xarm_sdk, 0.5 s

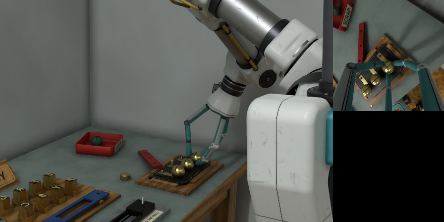R 501 -460 33, 36 12 -92, -87 -30 -38, 27, tips 0 -21 199, 17 9 199, -17 10 199. Base. Camera -209 690 534, 56 -79 -27, -81 -58 3
arm.set_servo_cartesian([501.1, -460.3, 33.0, -157.6, -0.4, -71.3])
arm.set_gripper_position(133)
arm.move_thumb(0.0, -20.8, 198.9)
arm.move_index(17.1, 9.4, 199.2)
arm.move_middle(-17.2, 10.1, 198.9)
base.move(0.0, 0.0, 0.0)

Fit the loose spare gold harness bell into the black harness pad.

arm.set_servo_cartesian([500.0, -461.4, 33.8, -157.6, -0.4, -71.3])
arm.set_gripper_position(148)
arm.move_thumb(0.0, -23.7, 198.8)
arm.move_index(18.5, 10.4, 199.4)
arm.move_middle(-18.4, 11.0, 198.9)
base.move(-0.1, 0.0, 0.0)
